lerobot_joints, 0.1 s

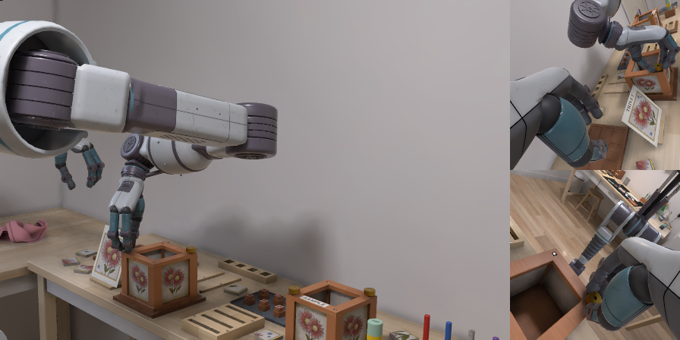R joints 86 24 -99 99 111 -95 -116, 462 -7 153, -2 -1 -100, -98 -20 3, 16, tips 22 41 152, 34 77 154, 9 78 154. L joints 118 71 -127 115 122 -30 -47, 569 256 265, 7 -16 -98, -41 89 -17, 36, tips 22 -30 153, 34 -87 155, 9 -86 154. Torso joints 561. Base. Camera -804 -1088 652, 86 48 -18, 49 -87 2
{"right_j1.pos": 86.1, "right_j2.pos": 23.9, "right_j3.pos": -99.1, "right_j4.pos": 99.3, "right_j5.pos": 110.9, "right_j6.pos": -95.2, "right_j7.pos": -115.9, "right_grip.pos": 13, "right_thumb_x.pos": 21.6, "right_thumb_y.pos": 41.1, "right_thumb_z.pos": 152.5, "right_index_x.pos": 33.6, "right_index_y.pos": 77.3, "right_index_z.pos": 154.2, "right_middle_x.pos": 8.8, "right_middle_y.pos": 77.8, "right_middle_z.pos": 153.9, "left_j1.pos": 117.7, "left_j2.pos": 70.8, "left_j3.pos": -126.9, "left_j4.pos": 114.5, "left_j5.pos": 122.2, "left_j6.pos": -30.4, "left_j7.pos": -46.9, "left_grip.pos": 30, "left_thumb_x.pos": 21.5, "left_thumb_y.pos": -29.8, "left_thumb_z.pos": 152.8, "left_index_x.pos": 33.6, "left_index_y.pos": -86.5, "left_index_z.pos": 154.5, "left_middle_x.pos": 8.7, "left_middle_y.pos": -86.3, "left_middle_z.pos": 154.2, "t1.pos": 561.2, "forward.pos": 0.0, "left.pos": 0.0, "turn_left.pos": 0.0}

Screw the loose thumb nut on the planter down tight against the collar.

{"right_j1.pos": 84.0, "right_j2.pos": 30.5, "right_j3.pos": -96.2, "right_j4.pos": 101.8, "right_j5.pos": 113.5, "right_j6.pos": -83.2, "right_j7.pos": -98.0, "right_grip.pos": 0, "right_thumb_x.pos": 25.0, "right_thumb_y.pos": 70.7, "right_thumb_z.pos": 140.5, "right_index_x.pos": 31.2, "right_index_y.pos": 59.8, "right_index_z.pos": 148.2, "right_middle_x.pos": 7.8, "right_middle_y.pos": 62.3, "right_middle_z.pos": 147.5, "left_j1.pos": 117.7, "left_j2.pos": 70.8, "left_j3.pos": -126.9, "left_j4.pos": 114.6, "left_j5.pos": 122.1, "left_j6.pos": -30.4, "left_j7.pos": -46.7, "left_grip.pos": 31, "left_thumb_x.pos": 21.7, "left_thumb_y.pos": -29.9, "left_thumb_z.pos": 153.0, "left_index_x.pos": 33.6, "left_index_y.pos": -85.9, "left_index_z.pos": 154.6, "left_middle_x.pos": 8.7, "left_middle_y.pos": -86.5, "left_middle_z.pos": 154.3, "t1.pos": 561.5, "forward.pos": 0.0, "left.pos": 0.0, "turn_left.pos": 0.0}
